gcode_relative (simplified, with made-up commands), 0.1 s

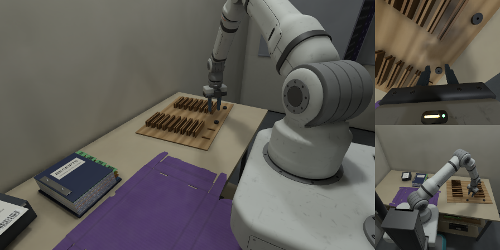R 435 -454 80, 1 0 -100, -75 -66 0, 36. Base. Camera 123 434 535, 40 -76 -51, -89 -45 -3

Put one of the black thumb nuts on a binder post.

G91 G1 X-0.8 Y-2.4 Z-3.0 A0.0 B0.0 C-0.5 S36.1
